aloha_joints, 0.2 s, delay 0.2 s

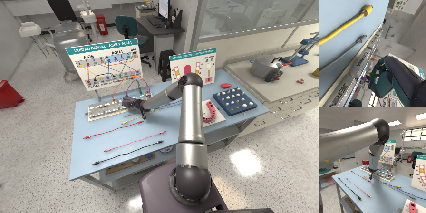R joints 24 72 40 91 -38 -29 -95, 719 132 889, 91 -9 -41, 8 100 -4, 0, tips 16 36 105, 19 58 108, 7 45 63, -10 42 56, -22 42 51. Torso joints 727. Base. Camera 16 128 1608, 60 -21 -77, -33 -94 0
[0.420, 1.254, 0.696, 1.591, -0.669, -0.505, -1.662, 0.00, 0.016, 0.036, 0.105, 0.019, 0.058, 0.108, 0.007, 0.045, 0.063, -0.010, 0.042, 0.056, -0.022, 0.042, 0.051, 0.727, 0.000, 0.000, 0.000]

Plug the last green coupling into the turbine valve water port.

[0.423, 1.281, 0.709, 1.561, -0.687, -0.490, -1.666, 0.00, 0.019, 0.052, 0.096, 0.021, 0.042, 0.097, 0.007, 0.045, 0.063, -0.010, 0.042, 0.056, -0.021, 0.042, 0.051, 0.725, 0.000, 0.000, 0.000]
